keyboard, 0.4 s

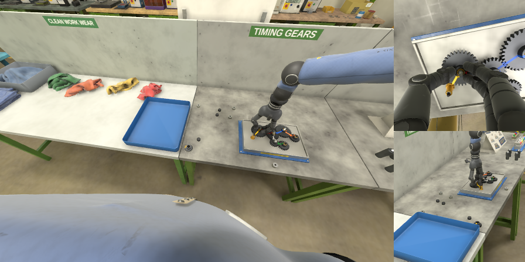R 386 645 488, 0 100 -1, 92 0 -39, 15, tips 0 -20 176, 15 17 178, -15 19 178. Base. Camera 706, 0 81 58, 100 1 0

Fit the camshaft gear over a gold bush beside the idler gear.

> r1 z12 thumb 0 -22 7 index 0 20 5 middle 0 22 5
